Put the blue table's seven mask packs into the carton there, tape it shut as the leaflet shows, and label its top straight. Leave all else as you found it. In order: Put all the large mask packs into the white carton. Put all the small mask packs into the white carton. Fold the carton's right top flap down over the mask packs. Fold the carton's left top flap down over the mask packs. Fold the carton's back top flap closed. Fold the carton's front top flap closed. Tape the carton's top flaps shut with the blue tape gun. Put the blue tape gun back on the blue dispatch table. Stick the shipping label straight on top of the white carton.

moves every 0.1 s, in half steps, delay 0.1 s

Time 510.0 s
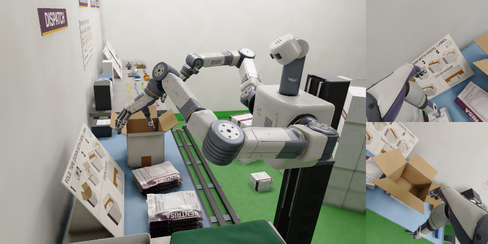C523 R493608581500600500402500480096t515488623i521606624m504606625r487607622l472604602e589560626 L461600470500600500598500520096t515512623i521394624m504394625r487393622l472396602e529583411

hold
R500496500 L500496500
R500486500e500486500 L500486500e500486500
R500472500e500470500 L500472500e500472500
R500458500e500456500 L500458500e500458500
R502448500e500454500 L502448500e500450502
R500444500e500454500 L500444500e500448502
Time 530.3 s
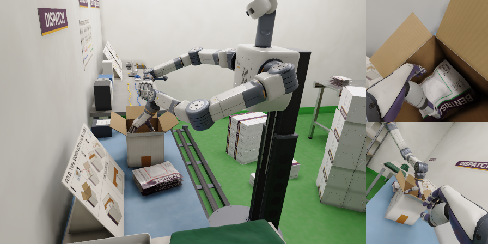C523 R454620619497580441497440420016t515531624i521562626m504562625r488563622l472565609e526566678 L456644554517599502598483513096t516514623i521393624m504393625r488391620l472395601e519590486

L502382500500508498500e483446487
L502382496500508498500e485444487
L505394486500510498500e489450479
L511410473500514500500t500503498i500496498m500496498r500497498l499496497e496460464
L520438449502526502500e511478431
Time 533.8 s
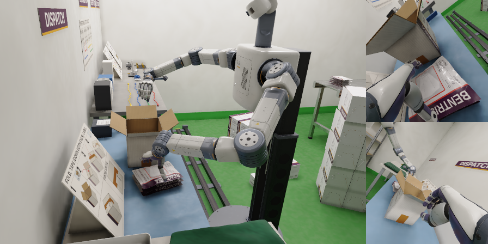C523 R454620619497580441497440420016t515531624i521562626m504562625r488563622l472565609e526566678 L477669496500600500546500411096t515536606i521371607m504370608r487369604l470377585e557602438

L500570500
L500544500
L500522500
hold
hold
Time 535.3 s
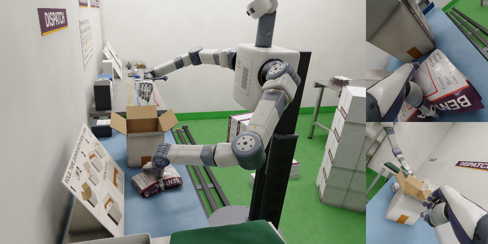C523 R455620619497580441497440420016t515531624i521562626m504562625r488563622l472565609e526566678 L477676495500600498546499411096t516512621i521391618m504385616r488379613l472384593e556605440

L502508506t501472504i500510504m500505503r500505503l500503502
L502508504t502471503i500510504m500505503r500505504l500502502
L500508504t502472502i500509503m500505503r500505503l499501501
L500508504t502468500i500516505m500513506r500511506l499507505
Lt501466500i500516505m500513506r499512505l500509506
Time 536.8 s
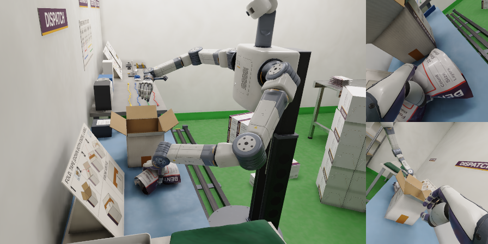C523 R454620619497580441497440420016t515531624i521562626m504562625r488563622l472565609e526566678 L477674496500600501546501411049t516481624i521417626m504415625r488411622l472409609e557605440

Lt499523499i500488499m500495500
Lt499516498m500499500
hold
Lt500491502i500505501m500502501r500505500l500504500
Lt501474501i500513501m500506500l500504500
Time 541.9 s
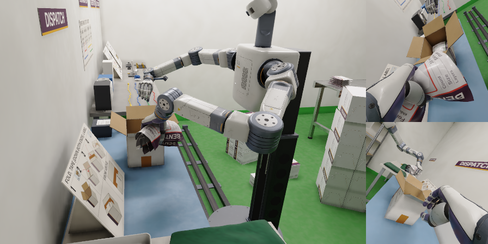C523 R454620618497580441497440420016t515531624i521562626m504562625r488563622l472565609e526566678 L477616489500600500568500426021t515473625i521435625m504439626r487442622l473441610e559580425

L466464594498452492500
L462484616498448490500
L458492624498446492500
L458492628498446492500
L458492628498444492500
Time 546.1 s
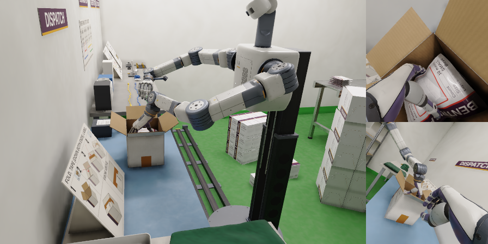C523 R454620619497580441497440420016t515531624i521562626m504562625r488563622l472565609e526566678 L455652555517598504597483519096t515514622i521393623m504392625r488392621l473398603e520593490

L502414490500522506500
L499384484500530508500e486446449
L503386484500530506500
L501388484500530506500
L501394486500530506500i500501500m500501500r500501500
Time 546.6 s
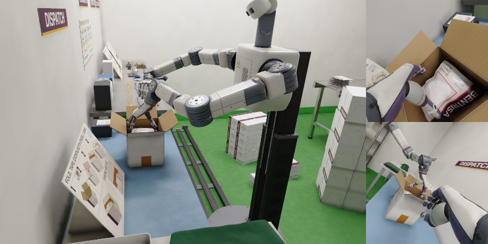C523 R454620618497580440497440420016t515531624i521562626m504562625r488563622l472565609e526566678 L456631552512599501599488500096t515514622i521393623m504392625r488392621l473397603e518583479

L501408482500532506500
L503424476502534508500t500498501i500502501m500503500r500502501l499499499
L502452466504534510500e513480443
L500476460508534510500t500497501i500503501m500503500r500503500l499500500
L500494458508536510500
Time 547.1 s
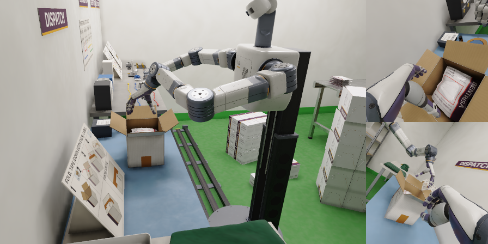C523 R454620619497580440497440420016t515531624i521562626m504562625r488563622l472565609e526566678 L456612546505600500596495472096t515511623i521395624m504395625r488394622l473399604e520576467

L502498458510536510500t500498501i500502501m500503501r500503500l500499500
L502500456510536510500t500498501i500502501
L502500456510536510500t500497501i500503501m500501500r500503500l500501500
L502500456509538512500t500492502i500505501m500501500l500501501
L502500456509538512500t500496500i500502500m500504500r500503500l499498499
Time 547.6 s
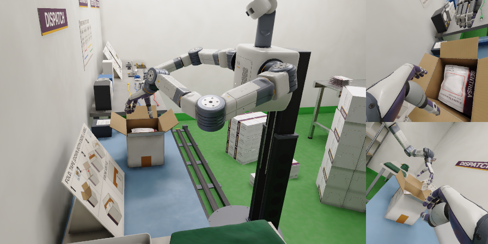C523 R454620619497580440497440420016t515531624i521562626m504562625r488563622l472565609e526566678 L456612536498600508582506444094t515507624i521399626m504398625r488399622l473400604e528580453

L500500456509536512500t500493501i500502500m500502500r500502500l500501501
R500502500 L500500456510536510500t500482502i499509502m500506500r500503500l500503502
R506514496500498500500 L500498456510536510500t500498500i500501500m500501500
R512526491500496500500 L502500454508536510500t500489500i500505500m500504500r500504500l500503502
R514534489502496500500 L500500456509536512500t500508498i500498498
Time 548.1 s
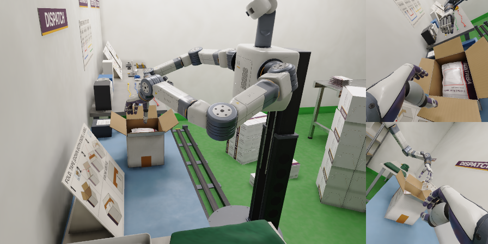C523 R455621618497580440498440420016t515531624i521562626m504562625r488563622l472565609e526567678 L456611525492598517560518422075t515494626i521406627m504403625r488403621l472402606e535584445

R514534489502496500500 L500504456509536512500t500506498i500500499m500503500r500503500l500503501
R514536489502494500500 L500518456510538510500t500505499i500498500e512518497
R514536489502494500500 L500536456510538508500t500491500i500504501m500504500
R514536489502496500500 L498562458512538507500t500497500i500502500m500501500l499497499
R513536487502496498500 L496580464512534505500t500492500i500505500m500502500
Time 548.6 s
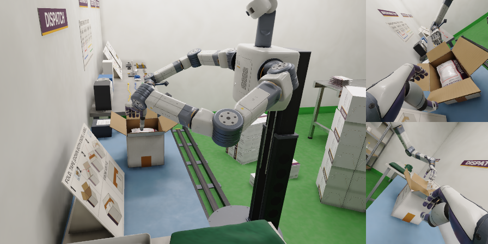C523 R458630615500581442501442419016t515531624i521562626m504562625r488563622l472565609e525569676 L456615515491596528531530410071t515493625i521408626m504408625r488406621l473409608e538589445

R513528479 L495578488508522504500t500507499i500498499m500499500
R511516469 L495556516
R510486457 L492508540
R510458451 L492468548t500503500m500499500
R511442447 L489444553
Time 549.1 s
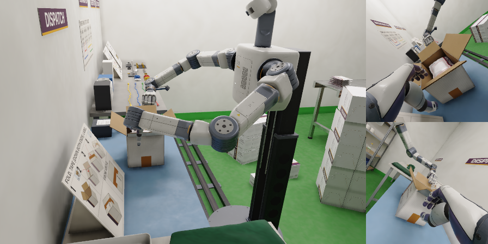C523 R461633608502582442502442418016t515531624i521562626m504562625r488563622l472565609e524569676 L455627517493594534519535408077t515499624i521407625m504407625r488406621l472405607e535594452

R513444443502500502500 L491448555500500500500e473474517
R513454435506500502500 L489456559504500500500e473480521
R513462431510500502500 L489466561508500502500
R513474427516500499500 L487476565510500502500t500498500
R512484425518500499500e479474487 L485482563510500502500
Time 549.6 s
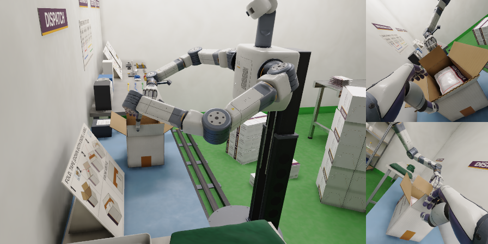C523 R464621593501584446502446416015t515531624i521562626m504561625r488563622l472565609e525565677 L452616531493593537519537409080t515502624i521407625m504407625r488406621l472405607e529591458

R514498423520500501500m500502501 L487494565508500502500t500496501
R515512429520500501500 L489506561506500502500
R513530437520500501500 L491522557504500502500
R511540445520500501500 L489534553500500500500t501495501
R508542460522500501500i500504501m500499500 L490546547488500499500t501494500
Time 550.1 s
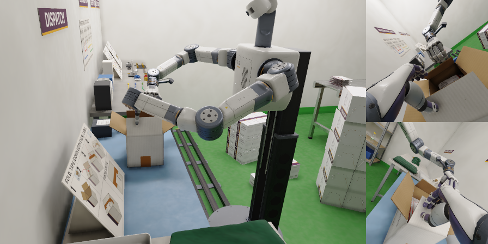C523 R468624577501592462502462408014t515531624i521559625m504563626r488563622l472565609e516561671 L449617545492591542518542411081t514502624i521407625m504407625r488406621l472405607e525593468

R505538472522500501500i500505501 L492554542474500495500
R501526488516500499500i500505501 L494554532464500494500t501494500
L495548524462500494500t501494501e472464539
Rt500501500i500499500 L497546516460500492500
L496540510462500494500
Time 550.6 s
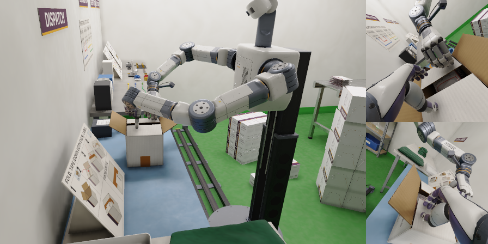C523 R469630573501597474502474403016t515531624i521564626m504562626r488563622l472565609e512558666 L448629553497598518519519404077t515498624i521407625m504407625r488406621l472405607e519586478

L498526506476500495500
L498512500490500498500t501498500
L500506498t501499500
Lt501500500
hold
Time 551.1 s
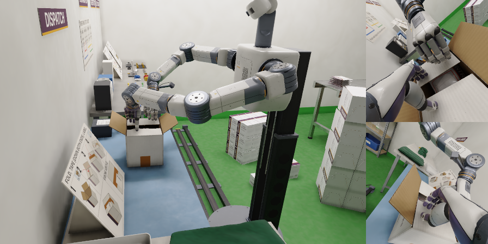C523 R469630573501596474502474404015t515532624i521562626m504562626r488563622l472565609e512558666 L448632553499600504519504402075t515497625i521407625m504407625r488406621l472405607e517584483

R506478502 Lt501501500
R520440505 Lt500502500
R540416506500498502500
R558422505502494504500 Lt500502500
R578446500504488504500e535462528 Lt500503500m500499500
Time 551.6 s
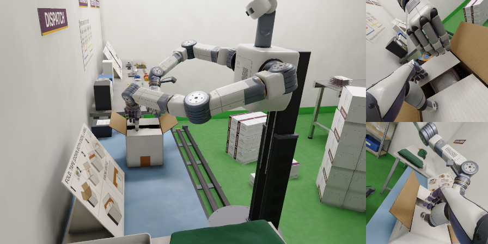C523 R474619574500596474503474404015t515532624i521562626m504562626r488563622l472565609e517552671 L448633553499600504519504402076t515498625i521407625m504407625r488406621l472405607e517584483

R596470497506484506500
R608486495508480508500 Lm500498500
R612494495508478510500 Lt500502499
R606506495506478508500
R590526494506482506500e510510510 Lt500502499
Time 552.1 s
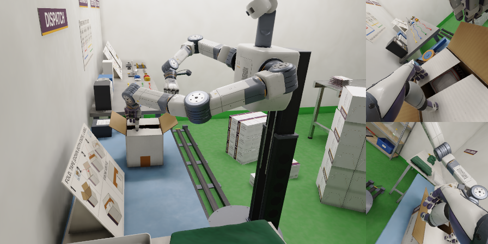C523 R498613573497598479520480404015t515532624i521562626m504562626r488563622l472565609e525547677 L448633553499600504519504402077t515499624i521407625m504407625r488406621l472405607e517583483

R566554493504488504500e498532502 Lt500502500
R544580490e484538493 L498504498
R516588491e475538485
R486574491500500500500 Lt500502500m500498501
R466540492498500504500
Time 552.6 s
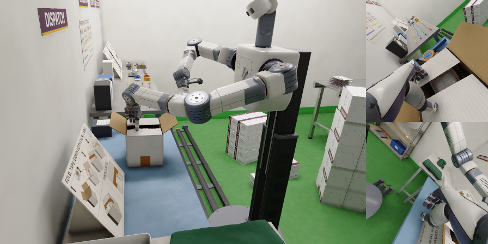C523 R510629571496598481527483405015t515532624i521562626m504562626r488563622l472565609e521555675 L448633553499600504519504402078t515500624i521407625m504407625r488406621l472405607e517584483

R454496492499500512500 Lt500502500
R448468493497500516500
R441458491497500518500 Lm500499500
R437462489497502518500
R433466489497502520500 Lt500497500i500502500
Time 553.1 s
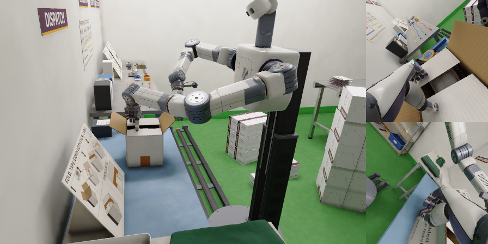C523 R498626569485597479529484405015t515532624i521562626m504562626r488563622l473565609e519553673 L448632553499600504519504402080t515501624i521407625m504406626r488406621l472405607e517584483

R431474489497500520500 Lt500492501i500504501m500501500
R429482489497500522500 Lt500487501i500506501m500503500
R429498487497500520500l498500500 Lt500490501
R429510487495500522500 Lt500495500i500501500
R433526489497500516500 Lt500501500i500499500
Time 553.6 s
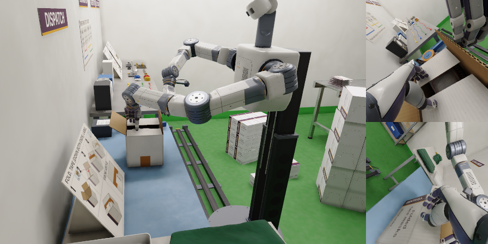C523 R481621566469592477531487406015t515532624i521562626m504562626r488563622l474564609e515553670 L448632553499600504519504402067t515491625i521412626m504407625r488406621l472405607e517584483

R439540491 Lt500503500i500498500m500501500
R454538492 Lt500504500i500497500
R472526495l501500500 Lt500505499
Rt498499500 Li500498499m500499500
R496506500500500502500 Lt500504499
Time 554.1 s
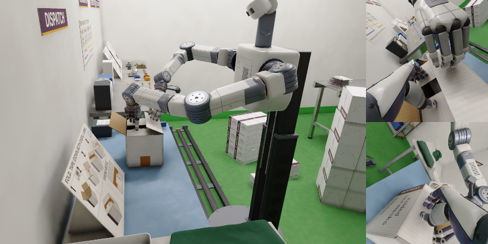C523 R470628564464590476531488406014t517533624i521562626m504562626r488563622l472564609e511557666 L448632554499600504519504402071t515494625i521409626m504408625r488406621l472405607e517584483

R498504500t496498501 Lt500503500
hold
Rt496497501
Rt496496500 L496498496500496500500t500502500i500499500
L485466487498484500500
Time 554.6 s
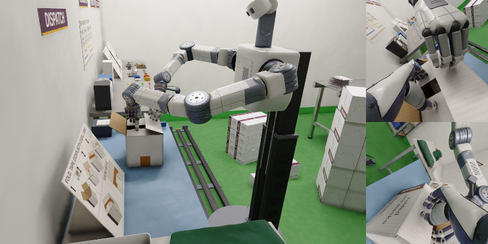C523 R470628564463590476532488406013t516534624i521562626m504562626r488563622l473564609e511557666 L448632553499600504520504402074t515496625i521408625m504408625r488406621l472405607e517584483

Rt496495500 L473430477496470498500
L465412472496462498500t500503500
R500504500500500498500 L467416476498460498500e493446478
R496512500501500488500t499496501 L469438481502460494500e493452486
R490520498503500476500 L469458485505462488500e494468500
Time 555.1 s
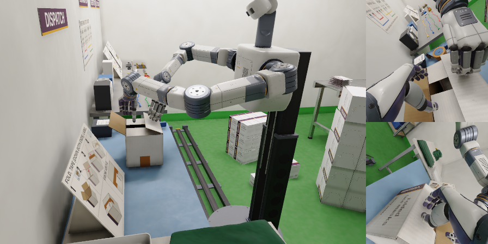C523 R470628564464590476531488406015t513532624i521562626m504562626r488563622l473564609e511558665 L441616548500600501545501411078t514500625i521407625m504407625r488406621l472405607e515573477

R490524498504500468500t500496501 L471482489509462484500e494486508
R490522498504500466500t501496502 L472492493509464484500
R496516498505500476500t502496502 L472496493509464484500
R500510500 L474494495509464486500
Rt503496501 L476494493511462485500
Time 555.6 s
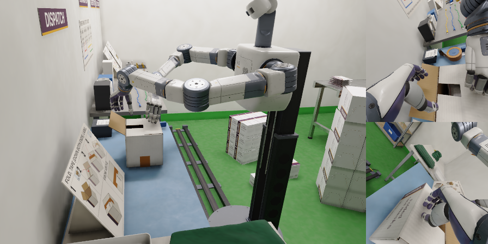C523 R468630564483596479528485405015t513532625i521562626m504562626r488563622l473564609e507560661 L435612546512599510571499429078t514500625i521407625m504407625r488406621l472405607e514570480

L476496493511464485500
Rt504496501 L474498493509464484500
Rt504496501 L474498495509464484500
Rt505496501 L474496493509464484500
L474496493509464484500
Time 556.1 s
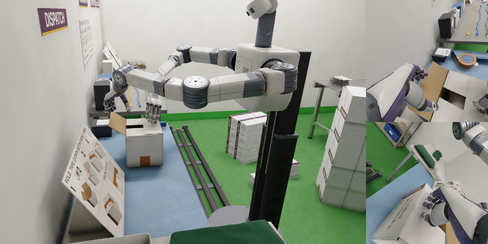C523 R468630564483596480528485405015t513532624i521562626m504562626r488563622l473564609e507560661 L430610545520595524589493454078t514500625i521407625m504407625r488406621l472405607e513569484

L476496493509464484500
Rt505496501 L476498493509462486500
Rt506496501 L476506495509462486500
L476520497507464486500e497488522
L476550501505462488500e495498526
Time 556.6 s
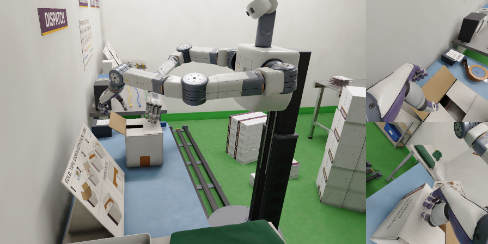C523 R468630564483596480528485405015t514532624i521562626m504562626r488563622l473564609e507560660 L424610544522590538597483483078t514500625i521407625m504407625r488406621l472405607e513567489

L478572505502462490500
Rt506496501 L496582508502472492500
L516564509500484496500
Rt507495501 L536524504498492502500
L550486500498494508500
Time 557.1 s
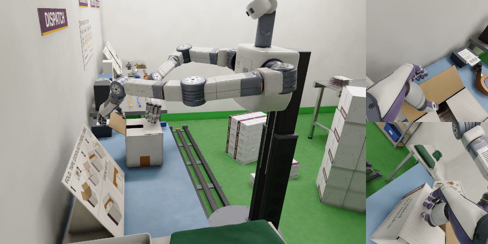C523 R468631564483596480528485405015t514532624i521562626m504562626r488563622l473564609e507560661 L424625546519587545597476505078t514500625i521407625m504407625r488406621l472405607e513572487

L560462495499494512500
L568458493499494512500
L572464491499494512500
L573470486499494512500
L575482484498494510500
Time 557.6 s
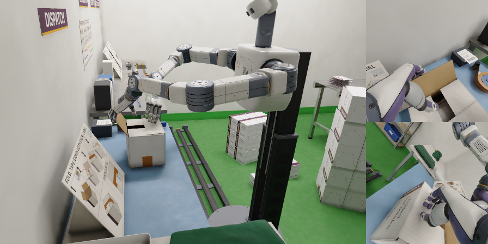C523 R468630564483596480528485405015t517532624i521562626m504562626r488563622l473564609e507560661 L439617544507590544599487511078t514500625i521407625m504407625r488406621l472404607e519567464

Rt503494501 L575492484498496508500
Rt502494502 L571508485498496508500
L567524485498498506500
Rt501494502 L558544489498496508500
Rt501493501 L544556494498494510500
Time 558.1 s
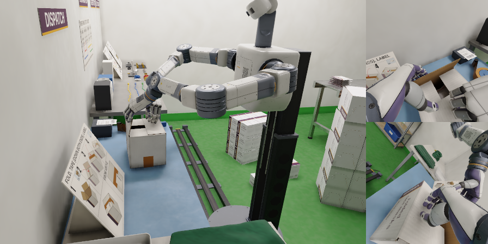C523 R468630564483596480528485405014t517533624i521562626m504562626r488563622l473564609e507560661 L456617540497591542599496515079t514500625i521406625m504405625r488406621l472405607e526570451

Rt501493501 L526558495498494510500m500502500
Rt500493501 L510556494498494508500
L500554490498496508500r499502501
L498552490498496506500r498502501e508530502
L498538492r497503501e506518500
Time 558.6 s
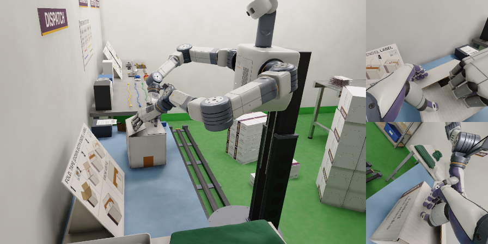C523 R469630564483596480528485405015t516532624i521562626m504562626r488563622l473564609e507560661 L461629539486590541598507519078t514500625i521407625m504407625r490405621l472405607e530579450

Rt500493502 L496524496e502510502
L498520498500498498500t500498500e500506502
Lm500499500r496502501
Lt499498500
hold
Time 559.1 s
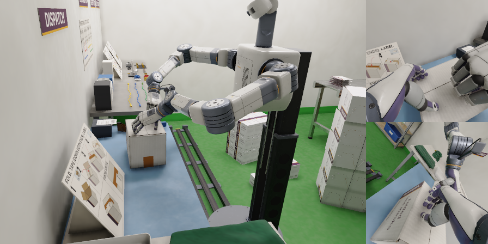C523 R469630564483596480528485405015t515531625i521562626m504562626r488563622l473564609e507560660 L461630538484590541598508519079t516500624i521407625m504407625r489405622l472405607e530579449

R497494518496504498500 Lr496503500
R492464548488512499500t501493501
R486442577478520499500i500501500m500501500r500501500l500501500 Lt498498500
R480442593474526499500t500503499 Lt498497500r495502501
R477466601470530499500t499503499i500503500m500503500r500503500l500503500 Lt498496500
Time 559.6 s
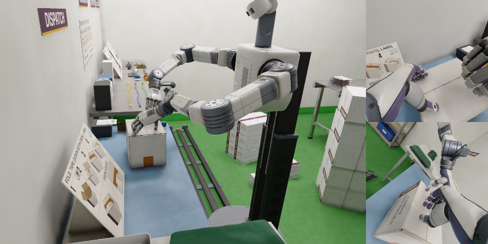C523 R467623574481594472519476405022t516525626i521563626m504562626r488563622l473565609e519561673 L460630538484590541598508519080t515501624i521407625m504406625r488406621l472405607e530579449

R471492604468534498500i500502500 L496520498r496503501
R467510610464536498500t499499500i500503500m500504500r500504500l499504500
R465516614464538500500
R466518616464538500500t500497500i500504500m500504500r500503500l500504500 Lt499496501
R465520612464538500500r500502500 Lt499495501
